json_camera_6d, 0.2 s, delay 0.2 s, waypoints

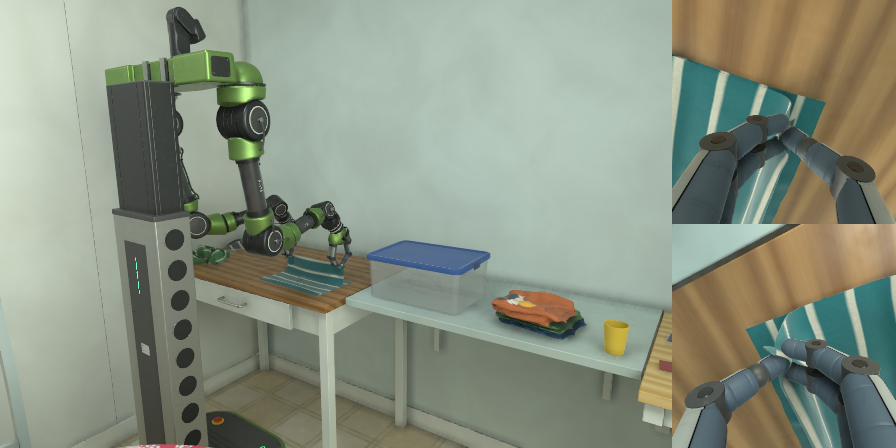R 17 162 1922, 4 98 21, -83 15 -54, 0, tips 0 -6 141, 12 7 143, -12 6 144. L -201 130 2108, 4 98 21, 48 -20 85, 0, tips 0 6 145, 12 -4 147, -12 -5 147. Base. Camera 1400, -2 -98 -20
{"right": {"position": [0.017, 0.162, 1.922], "rotation": [0.555, 0.155, -0.817, -0.831, 0.153, -0.535], "gripper": 0.000, "thumb": [0.000, -0.006, 0.141], "index": [0.012, 0.007, 0.143], "middle": [-0.012, 0.006, 0.144]}, "left": {"position": [-0.201, 0.130, 2.108], "rotation": [-0.875, -0.069, 0.479, 0.482, -0.202, 0.852], "gripper": 0.000, "thumb": [0.000, 0.006, 0.145], "index": [0.012, -0.004, 0.147], "middle": [-0.012, -0.005, 0.147]}, "base": [0.000, 0.000, 0.000]}

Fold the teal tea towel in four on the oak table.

{"right": {"position": [0.027, 0.179, 1.933], "rotation": [0.538, 0.172, -0.825, -0.840, 0.190, -0.508], "gripper": 0.000, "thumb": [0.000, 0.010, 0.132], "index": [0.012, -0.006, 0.137], "middle": [-0.012, -0.007, 0.137]}, "left": {"position": [-0.192, 0.147, 2.119], "rotation": [-0.874, -0.061, 0.482, 0.481, -0.245, 0.842], "gripper": 0.000, "thumb": [0.000, -0.021, 0.129], "index": [0.012, 0.017, 0.135], "middle": [-0.012, 0.017, 0.135]}, "base": [0.000, 0.001, 0.000]}
